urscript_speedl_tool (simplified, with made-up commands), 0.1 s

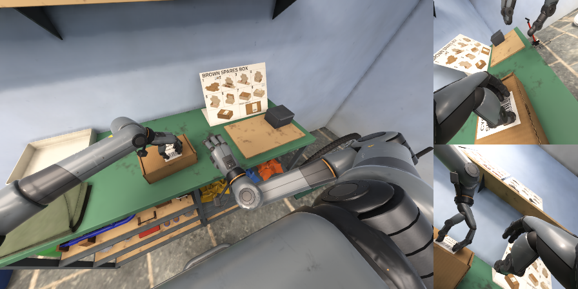R -27 432 341, -41 54 73, -26 -84 47, 51, tips 16 13 123, 27 81 124, 6 81 124, -16 81 121. L -198 514 388, 1 100 -2, -78 0 -63, 35, tips 17 -22 124, 26 -73 125, 6 -72 124, -15 -73 121. Base. Head -24 50. Camera 608, 0 76 65, 100 0 0

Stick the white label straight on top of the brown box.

right: speedl(in_tool([0.000, 0.000, 0.000, 0.00, 0.00, 0.00]), a=5)
right: rq_move(119)
right: set_thumb([0.000, 0.000, 0.000])
right: set_index([0.000, 0.000, 0.000])
right: set_middle([0.000, 0.000, 0.000])
right: set_ring([0.000, 0.000, 0.000])
left: speedl(in_tool([-0.021, 0.004, -0.072, 0.00, 0.00, 0.00]), a=5)
left: rq_move(156)
left: set_thumb([0.000, 0.000, 0.000])
left: set_index([0.000, 0.000, 0.000])
left: set_middle([0.000, 0.000, 0.000])
left: set_ring([0.000, 0.000, 0.000])
set_base([0.000, 0.000, 0.00])
set_head([0.00, 0.00])
